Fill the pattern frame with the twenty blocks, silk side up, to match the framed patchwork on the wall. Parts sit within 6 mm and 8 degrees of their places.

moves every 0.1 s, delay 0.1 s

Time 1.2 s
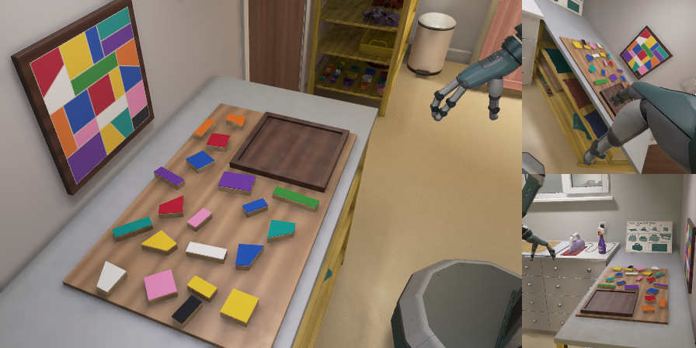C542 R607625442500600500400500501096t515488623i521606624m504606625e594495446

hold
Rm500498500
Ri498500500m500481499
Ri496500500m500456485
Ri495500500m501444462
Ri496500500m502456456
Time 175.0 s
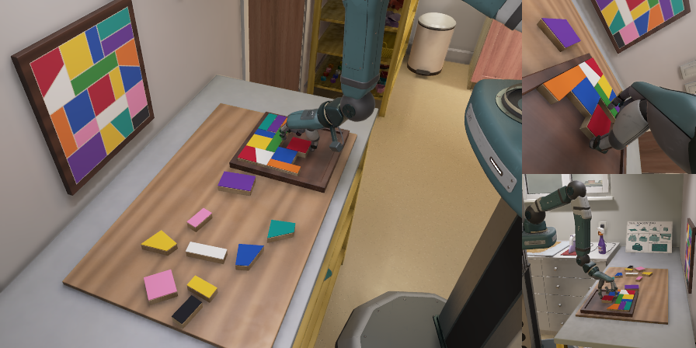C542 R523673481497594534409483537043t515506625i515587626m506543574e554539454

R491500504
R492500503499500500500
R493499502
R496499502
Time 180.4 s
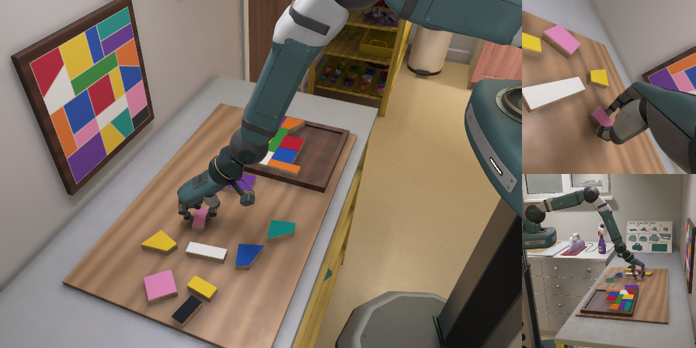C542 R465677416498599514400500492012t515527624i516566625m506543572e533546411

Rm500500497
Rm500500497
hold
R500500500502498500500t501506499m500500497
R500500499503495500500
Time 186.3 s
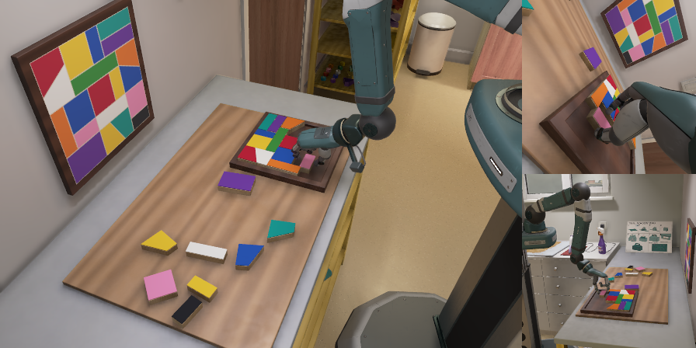C542 R529674463491593536406480527019t515523624i515571625m506543572e549543449

R492500503
R489500504
R489500505499500500500
R492500504
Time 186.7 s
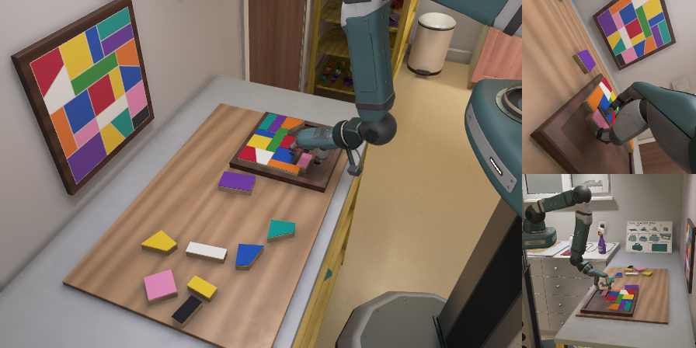C542 R526673464485591538407474527019t515523624i515571625m506543574e548545449

R495500502
hold
hold
hold
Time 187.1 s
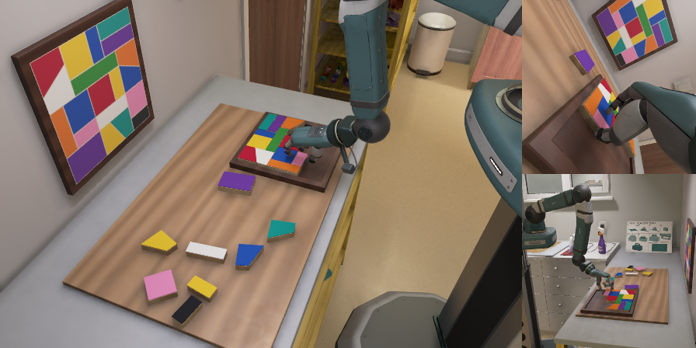C542 R524673465485592537407474528019t515523624i515571625m506543574e548544449

R502498499
R503496499
R502491499
R499486497499500501500t500493500i500507500
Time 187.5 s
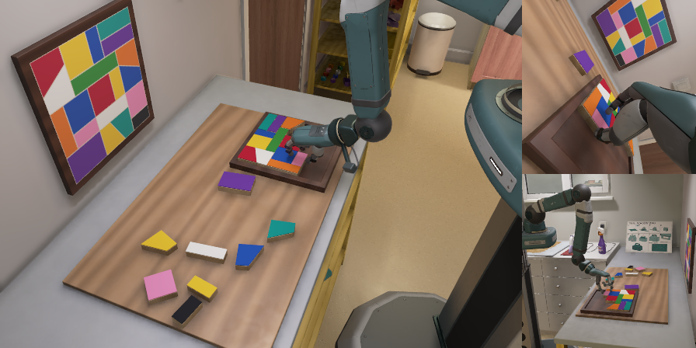C542 R524672464486592537407474528019t515523624i515571625m506543574e548543448

R492486485496500503500t500485500i500514500
R483488471491499505500
R475492458487499506500
R471496449484498507500i500503500
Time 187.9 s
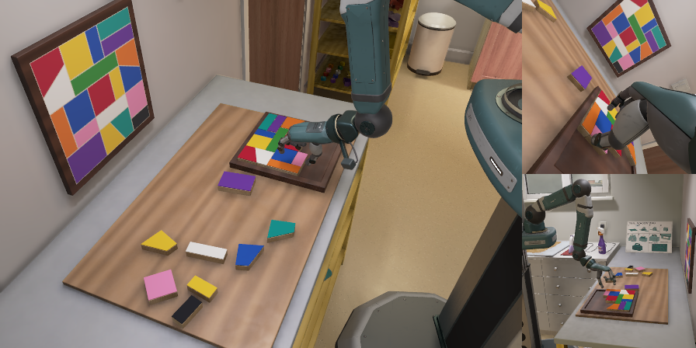C542 R519666455480594528409472530038t515510624i515584625m506543574e547537443

R468498446483499507500
R467499445482499506500
R468500444482499505500
R468502444482499505500
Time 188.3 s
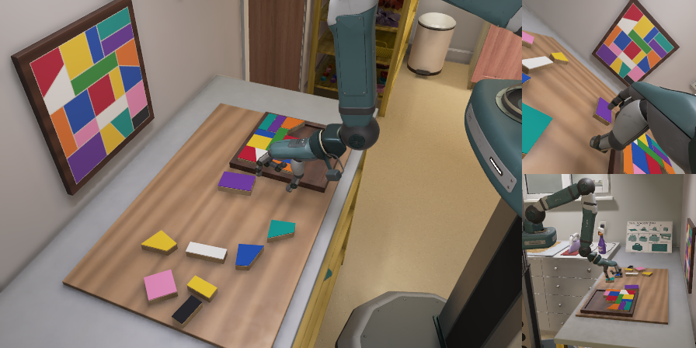C542 R505666431471596503411472535041t515508624i515585625m506543574e541536428

R467503444481500504500
R467504444481501502500
R468505445481501501500
R468506445482501501500
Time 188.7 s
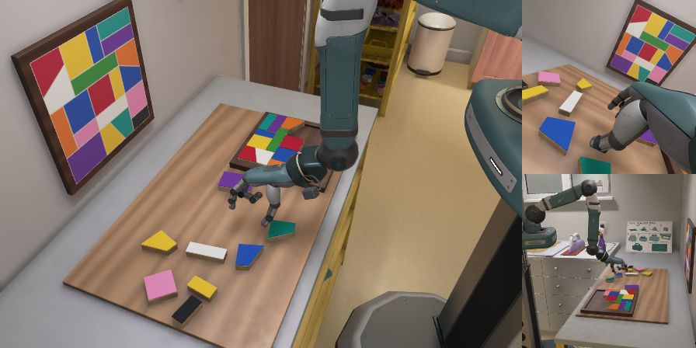C542 R491667407467592477412479543041t515508624i515585625m506543574e536537411

R468507445482502500500
R469508448482503499500
R474509455485503498500
R479508463488502499500
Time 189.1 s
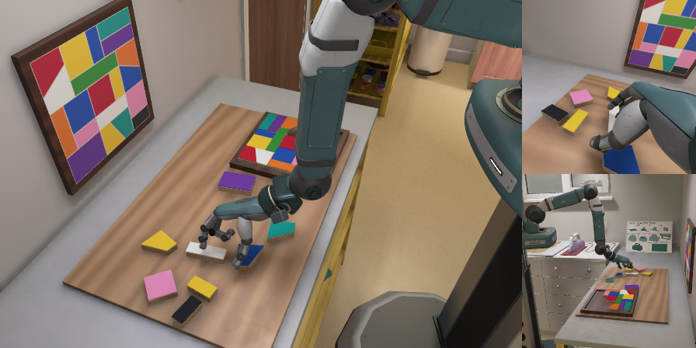C542 R478670383467583455414493550041t515508624i515585625m506543574e534543397

R485507475492502499500
R491506485495501499500
R496503493
hold
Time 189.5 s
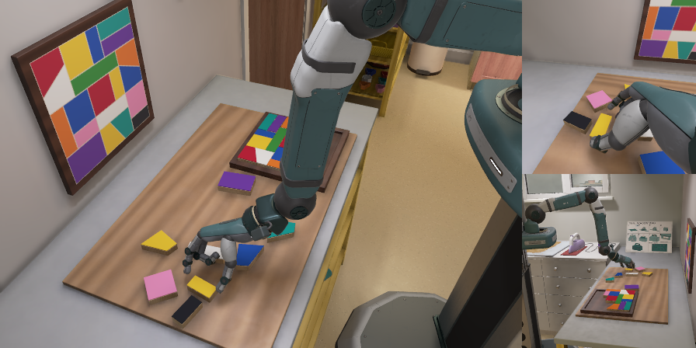C542 R472673373467578447415500552041t515508624i515585625m506543574e533548391

hold
hold
R501504500
R501509500
R500511500
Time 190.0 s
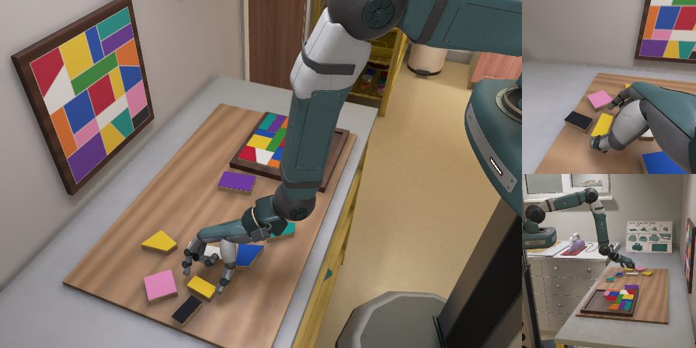C542 R472674372467578447415500552041t515508624i515585625m506543574e533549390

R500509500
R500505501
hold
hold
